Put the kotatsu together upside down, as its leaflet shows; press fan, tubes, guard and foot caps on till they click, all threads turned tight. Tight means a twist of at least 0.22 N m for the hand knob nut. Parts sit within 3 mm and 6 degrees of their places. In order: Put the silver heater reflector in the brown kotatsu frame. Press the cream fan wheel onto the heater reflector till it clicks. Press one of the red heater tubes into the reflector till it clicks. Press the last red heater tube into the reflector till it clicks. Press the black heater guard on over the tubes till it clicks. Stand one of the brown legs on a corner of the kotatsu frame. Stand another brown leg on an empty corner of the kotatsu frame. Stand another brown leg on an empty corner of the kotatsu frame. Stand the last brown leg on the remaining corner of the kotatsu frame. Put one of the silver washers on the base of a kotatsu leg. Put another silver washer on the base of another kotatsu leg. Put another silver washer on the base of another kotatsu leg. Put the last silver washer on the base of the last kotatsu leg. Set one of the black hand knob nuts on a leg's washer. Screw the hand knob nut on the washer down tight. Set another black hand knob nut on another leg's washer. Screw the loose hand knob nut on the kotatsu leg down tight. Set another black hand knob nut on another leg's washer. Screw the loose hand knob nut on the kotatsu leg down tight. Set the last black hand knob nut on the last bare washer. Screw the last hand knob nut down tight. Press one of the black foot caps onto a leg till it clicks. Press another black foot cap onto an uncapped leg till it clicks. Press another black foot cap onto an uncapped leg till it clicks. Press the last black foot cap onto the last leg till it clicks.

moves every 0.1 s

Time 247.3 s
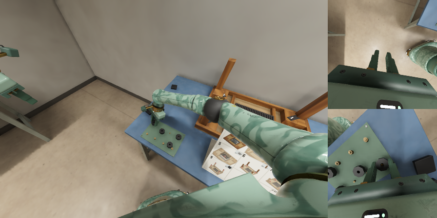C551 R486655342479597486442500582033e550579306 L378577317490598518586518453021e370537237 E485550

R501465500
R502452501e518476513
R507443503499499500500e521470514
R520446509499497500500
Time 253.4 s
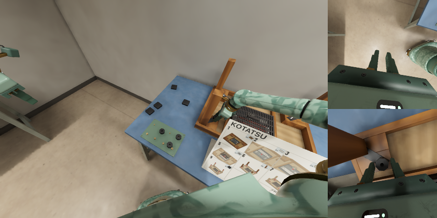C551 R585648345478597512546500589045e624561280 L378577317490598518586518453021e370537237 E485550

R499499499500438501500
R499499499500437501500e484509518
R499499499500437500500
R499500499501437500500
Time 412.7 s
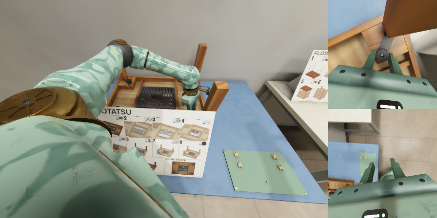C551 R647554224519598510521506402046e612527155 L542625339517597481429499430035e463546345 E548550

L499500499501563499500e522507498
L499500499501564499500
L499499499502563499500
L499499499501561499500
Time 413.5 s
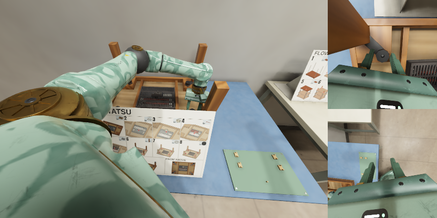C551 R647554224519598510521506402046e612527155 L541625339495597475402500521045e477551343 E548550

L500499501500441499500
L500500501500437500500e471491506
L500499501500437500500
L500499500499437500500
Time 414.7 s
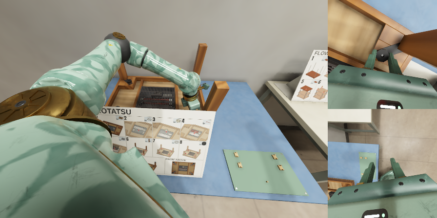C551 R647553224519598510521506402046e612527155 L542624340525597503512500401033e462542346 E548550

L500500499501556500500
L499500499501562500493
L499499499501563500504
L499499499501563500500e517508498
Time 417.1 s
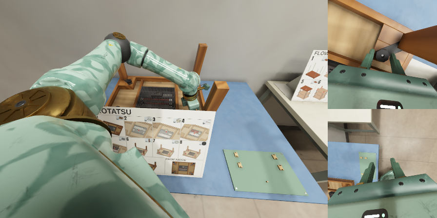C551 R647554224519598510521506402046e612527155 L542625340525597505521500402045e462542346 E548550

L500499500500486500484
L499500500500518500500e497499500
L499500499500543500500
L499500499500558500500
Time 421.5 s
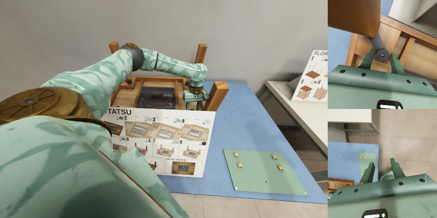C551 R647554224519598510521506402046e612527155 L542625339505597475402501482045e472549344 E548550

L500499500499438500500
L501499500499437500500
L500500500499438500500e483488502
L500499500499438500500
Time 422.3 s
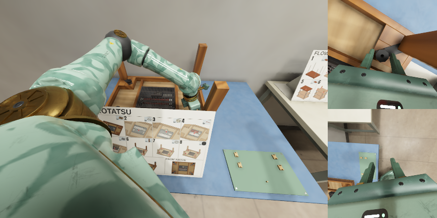C551 R647554224519598510521506402046e612527155 L542625340525596507525500403045e463540346 E548550

L499500500500506500483
L499500499500535501500
L499500499500553501500
L499500499500560500500e501507500
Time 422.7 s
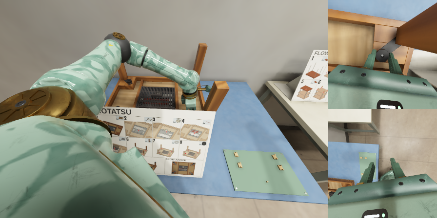C551 R647554224519598510521506402046e612527155 L542625339525597493474500403035e462542346 E548550

L499500499501562500500
L499500500501563500500
L499500500501563500490
L499500500501562499500
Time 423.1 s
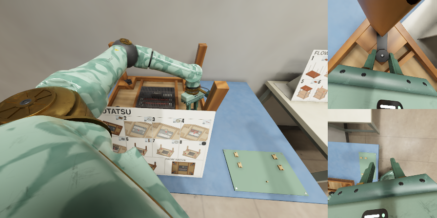C551 R647553224519598510521506402046e612527155 L541625339510596476408499460035e467546345 E548550

L499500500501562499500e526507495
L499500500501563499500
L499500500501552499500
L500499500501529499500
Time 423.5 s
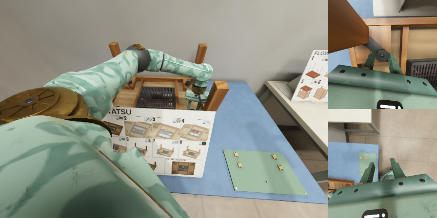C551 R647554224519598510521506402046e612527155 L541625339490596475407500537035e478549343 E548550

L500500500501498499510
L500500500501466499500
L500499501500445499500e473492506
L500499501500439499500
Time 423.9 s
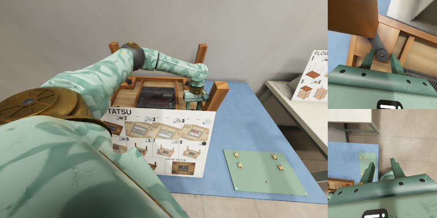C551 R647554224519598510521506402046e612527155 L542625339504597475401500486045e473548344 E548550

L501499500500438499500
L501499500499437500500e477488504
L500499500499438500500
L500499500499438500500
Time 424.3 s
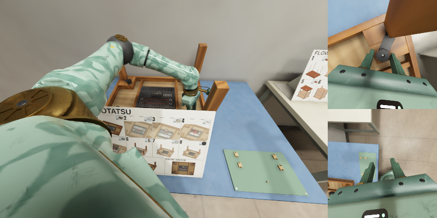C551 R647553223519598510521506402046e612527155 L542625339522597487449500414045e464543346 E548550

L500499500499438499500
L500499500499439499500
L500499500499449500500e508489499
L500499500500471500500
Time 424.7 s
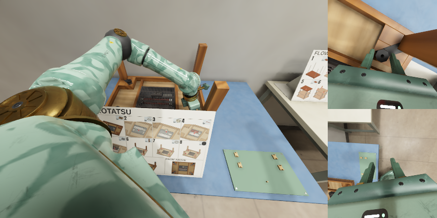C551 R647554224519598510521506402046e612527155 L542625340525597506524500403045e464539346 E548550

L499500500500499500484
L499501499500529500500
L499500499500550501500e491516501
L499500499501560500500
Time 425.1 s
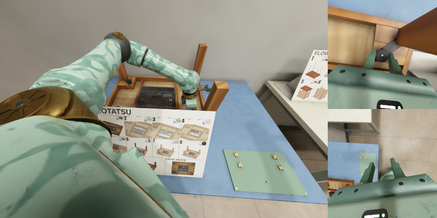C551 R647554224519598510521506402046e612527155 L542625340525597497489500401035e462541346 E548550

L499500499501562500500
L499500499501563500490
L499500500501564500500
L499500500501562499500
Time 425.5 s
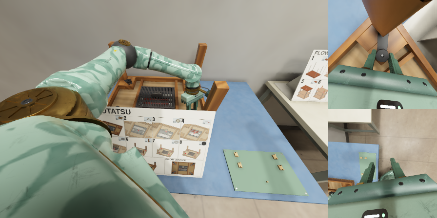C551 R647553223519598510521506402046e612526155 L541625339511596476410499456035e466547345 E548550

L499500500501563499500e527507495
L499500500501562499500
L499500500501555499500
L499500500501533499500
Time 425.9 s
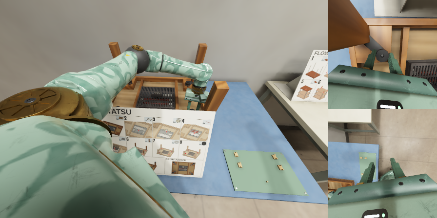C551 R647554224519598510521506402046e612527155 L541625339490596475406500535035e477550343 E548550

hold
hold
hold
L500500500500478499510
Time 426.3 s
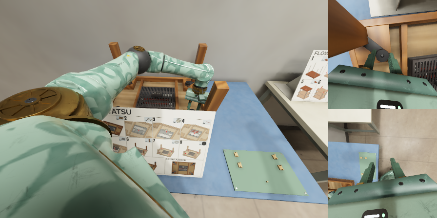C551 R647554224519598510521506402046e612527155 L541625339490596476407500537035e478551343 E548550

L500500500500455499500e479493506
L500500501500444499500
L500500501500444499500
L500500501500443500500
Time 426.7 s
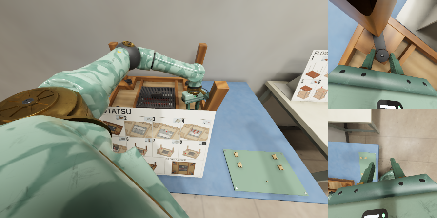C551 R647553224519598510521506402046e612527155 L541625339510597477408500461045e469548345 E548550

L500500501499443499500e479490503
L501498500499445499500
L500498500499445499500
L500499500499444500500
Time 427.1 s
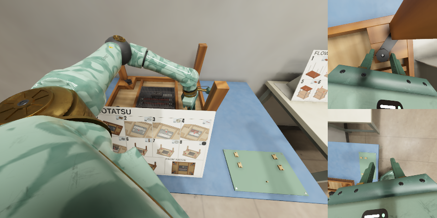C551 R647553224519598510521506402046e612527155 L542625340524597491464500407045e462544346 E548550

L500500500499447500500
L501499500500466500500
L500499499500490500460
L499499499500518500460
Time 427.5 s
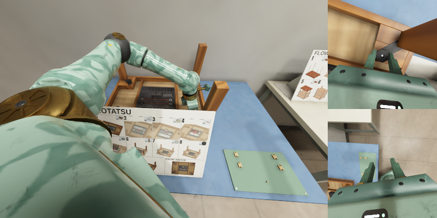C551 R647553224519598510521506402046e612527155 L542625340526597500500500400033e462542346 E548550

L499500499500539500466
L499500499500549500500
L499500500501551500500e508506499
L499500500501551500500
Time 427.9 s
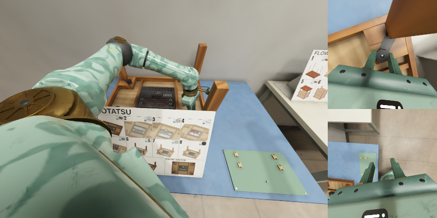C551 R647554224519598510521506402046e612527155 L542625339520597483436500423032e463545346 E548550

L499500500501551500500
L499500500501551500500
L499500500501549500500
L499500500501543499500
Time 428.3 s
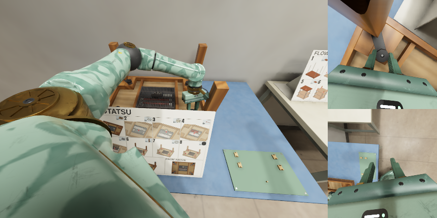C551 R647554224519598510521506402046e612527155 L541625339504596474401500484032e470549345 E548550

L499500500501538499500e517502497
L499500500501534499500
L499500500501532499500
L500500500501520499500
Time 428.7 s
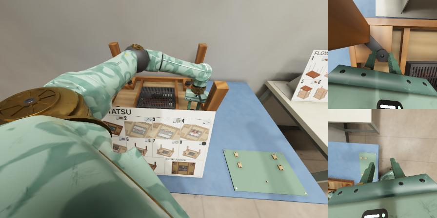C551 R647554224519598510521506402046e612527155 L541625339492596474405500531032e477550343 E548550

L500500500501508499500
hold
hold
L500500500501478499513
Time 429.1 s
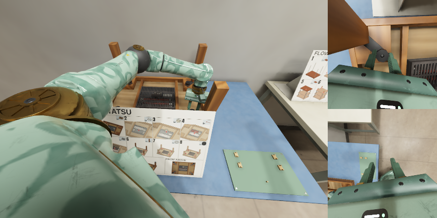C551 R647554224519598510521506402046e612527155 L541625339491596474405500531032e478550343 E548550

L500500501501456499500
L500500501501446499500e474492506
L501499500500445499500
L501499500500445500500
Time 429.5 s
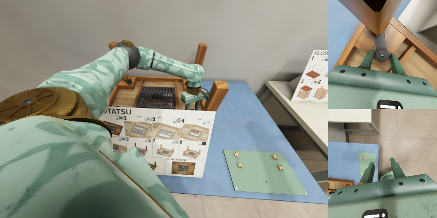C551 R647553224519598510521506402046e612527155 L542625339511597477410500457045e469547345 E548550

L500499500499446500500
L500499500499445499500e485488502
L500499500499449499500
L500499500500467500500
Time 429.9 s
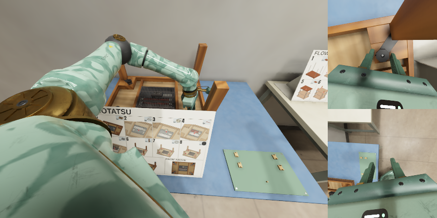C551 R647553224519598510521506402046e612527155 L542625339524597490462500407045e462543346 E548550

L500499500500489500460
L500500500500512500460
L499500499500528500460
L499500500500536500490
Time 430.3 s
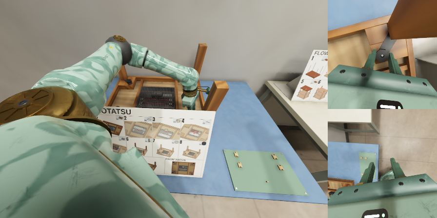C551 R647553224519598510521506402046e612527155 L542625339522596485444500417033e462544346 E548550

L499500500501537500490
L499500500501536500490
L499500500501535500500
L499500500501523500500
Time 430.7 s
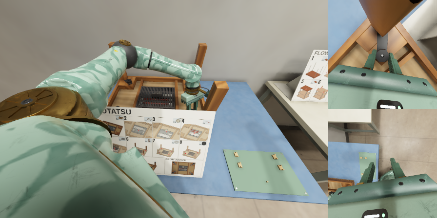C551 R647553224519598510521506402046e612527155 L542625339512596476412500453033e466547345 E548550

L499500500501510500500
hold
hold
L499500500501502500512
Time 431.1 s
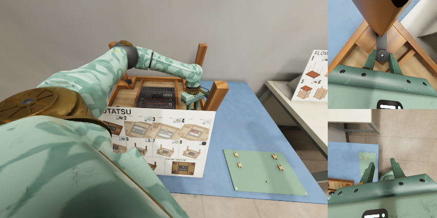C551 R647553224519598510521506402046e612527155 L542625339512596476411500455033e467547345 E548550

hold
hold
L500499500
hold
hold
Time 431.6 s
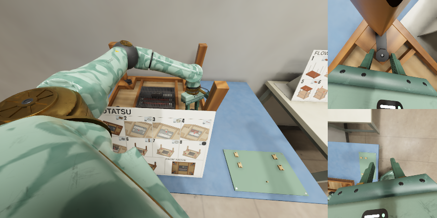C551 R647553224519598510521506402046e612527155 L541625339511597477410500457045e467547345 E548550

L500491500500499500500
L500481500499498500500e497487501
L497471502500497500500
L492468506502497501500
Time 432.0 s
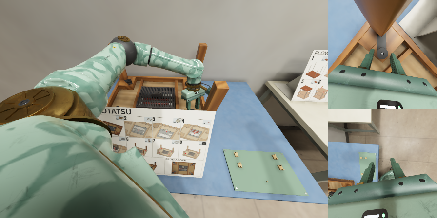C551 R647553224519598510521506402046e612527155 L541618340512597477411500454045e466543345 E548550

L480473518506493504500
L467480531510488507500
L455482541513484510500
L449481547515483512500
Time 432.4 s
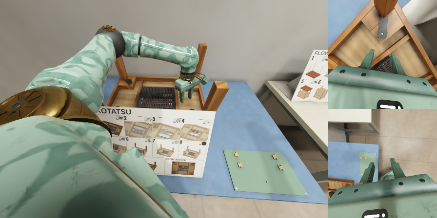C551 R647553224519598510521506402046e612527155 L529609351506599491419500442045e456536346 E548550

L446480549515482513500e476484497
L445480548514481514500e479483496
L446480547513482515500
L450481543511483515500
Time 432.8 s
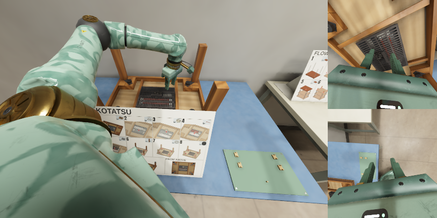C551 R647554224519598510521506402046e612527155 L508601371488599510436500423045e447531344 E548550

L461485533508487512500
L475490520506492508500
L487494510503496505500
hold
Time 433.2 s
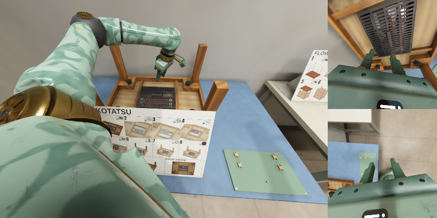C551 R647553224519598510521506402046e612527155 L496596381474595516447500415045e445529344 E548550

L499500501
L499500500501500500500
hold
hold
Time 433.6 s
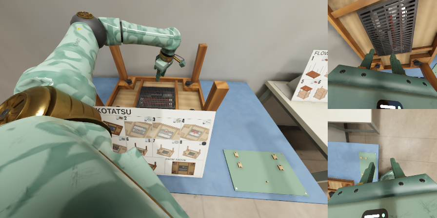C551 R647553224519598510521506402046e612527155 L496596381474595516447500415045e445529344 E548550

hold
B501499507
B501498520
B502497536
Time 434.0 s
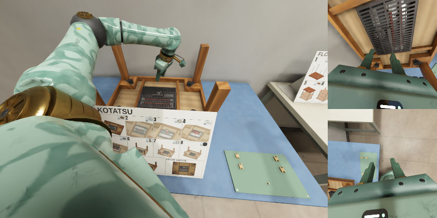C551 R647554224519598510521506402046e612527155 L496596381474595516447500415045e445529344 E548550

B503497549
B504496561
B504495568
B504494575
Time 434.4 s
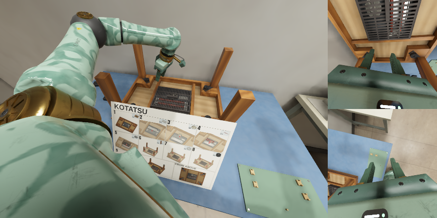C551 R647554224519598510521506402046e612527155 L496596381474595516447500415045e445529344 E548550

B504494577
B505494577
B504494571
B504495563
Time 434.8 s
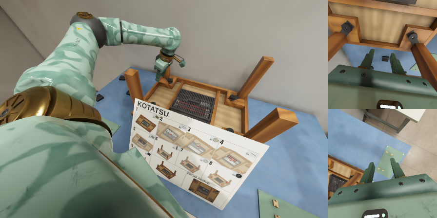C551 R647553224519598509521505402046e612527155 L496596381474595516447500415045e445529344 E548550

B503496552
B502497539
B501498524
hold
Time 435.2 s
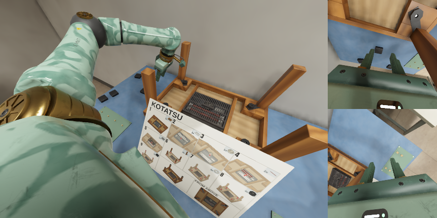C551 R647553224519598509521505402046e612527155 L496596381474595516447500415045e445529344 E548550

hold
hold
hold
L491505505500500500503
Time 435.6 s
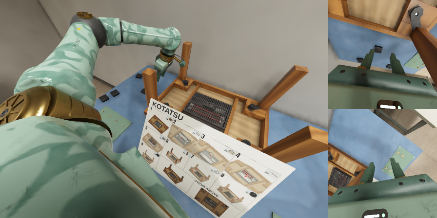C551 R647553224519598510521506402046e612527155 L496596381474595516447500415045e445529344 E548550

L482513512500500500510
L467524522
L457533531500499500508
L450537536
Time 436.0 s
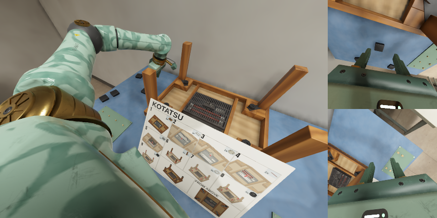C551 R647553224519598510521506402046e612527155 L484605389474595516448499415063e440534343 E548550

L451538535501500500503
L461539527
L475538518
L489533510e509509502
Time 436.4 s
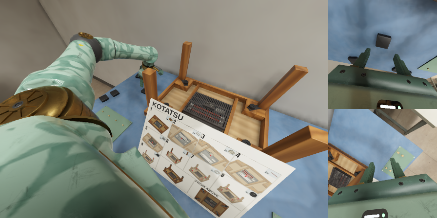C551 R647553224519598510521506402046e612527155 L469621401473595515448499414066e438542343 E548550

L497527504
L501515500
L500506499
hold
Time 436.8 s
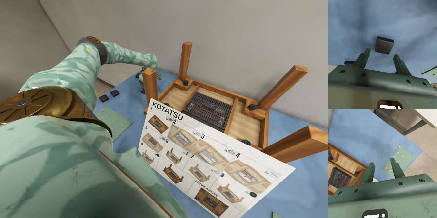C551 R647554224519598510521506402046e612527155 L468629402473595516448500415066e440544344 E548550

hold
hold
hold
hold
L499499500
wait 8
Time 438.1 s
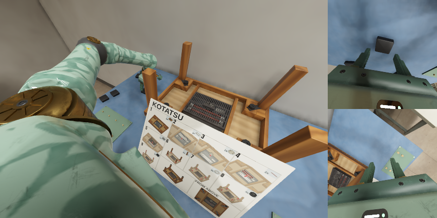C551 R647554224519598510521506402046e612527155 L468629402474595516448500415066e440544344 E548550

L499507499
L499514498499499500500
L499519498
L500518499
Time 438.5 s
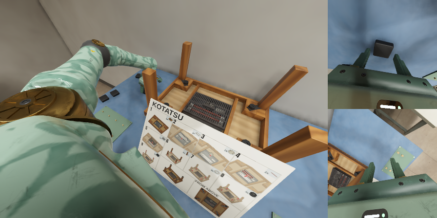C551 R647554224519598510521506402046e612527155 L467635401473595515449499414066e442546344 E548550

L500515499
L500511500
hold
hold
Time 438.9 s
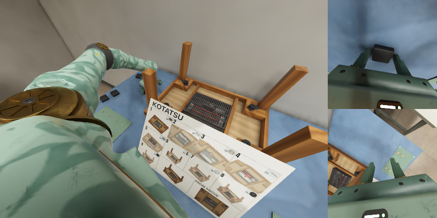C551 R647554224519598510521506402046e612527155 L467639401473595515449499414066e444549344 E548550

L500500499500500500460
L500500499500500500460
L500500500500500500460
L500500500501500500490
